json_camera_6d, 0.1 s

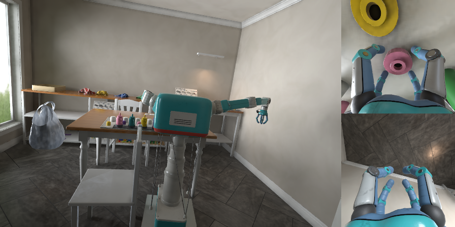R 879 87 1764, -12 98 18, 31 -13 94, 31, tips 0 -22 123, 22 0 123, 0 22 123, -22 0 123. L -17 117 1959, -11 97 19, 93 4 36, 74, tips 0 44 123, 44 0 123, 0 -44 123, -45 0 123. Base. Camera 509, 12 -98 -19
{"right": {"position": [0.879, 0.087, 1.764], "rotation": [-0.943, -0.171, 0.286, 0.310, -0.133, 0.942], "gripper": 0.031, "thumb": [0.000, -0.022, 0.123], "index": [0.022, 0.000, 0.123], "middle": [0.000, 0.022, 0.123], "ring": [-0.022, 0.000, 0.123]}, "left": {"position": [-0.017, 0.117, 1.959], "rotation": [-0.348, -0.220, 0.912, 0.931, 0.035, 0.363], "gripper": 0.074, "thumb": [0.000, 0.044, 0.123], "index": [0.044, 0.000, 0.123], "middle": [0.000, -0.044, 0.123], "ring": [-0.045, 0.000, 0.123]}, "base": [0.000, 0.000, 0.000]}

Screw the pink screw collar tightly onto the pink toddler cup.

{"right": {"position": [0.879, 0.087, 1.764], "rotation": [-0.943, -0.172, 0.286, 0.310, -0.134, 0.941], "gripper": 0.031, "thumb": [0.000, -0.022, 0.123], "index": [0.022, 0.000, 0.123], "middle": [0.000, 0.022, 0.123], "ring": [-0.022, 0.000, 0.123]}, "left": {"position": [-0.018, 0.117, 1.958], "rotation": [-0.347, -0.220, 0.911, 0.931, 0.035, 0.363], "gripper": 0.070, "thumb": [0.000, 0.040, 0.123], "index": [0.040, 0.000, 0.123], "middle": [0.000, -0.040, 0.123], "ring": [-0.041, 0.000, 0.123]}, "base": [0.000, 0.000, 0.000]}
